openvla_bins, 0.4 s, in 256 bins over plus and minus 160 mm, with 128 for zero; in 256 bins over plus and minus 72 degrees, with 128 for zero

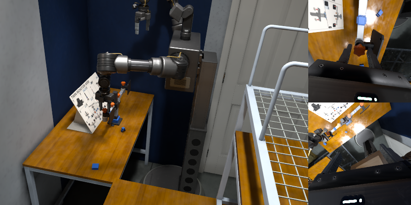R -76 -463 1839, -7 86 50, 53 -39 75, 110. L -315 46 1837, -7 86 51, 94 24 -26, 44. Base. Camera 2013, 7 -86 -50

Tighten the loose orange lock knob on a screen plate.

128 128 128 128 128 128 255 128 128 128 134 60 88 103 128 128 128
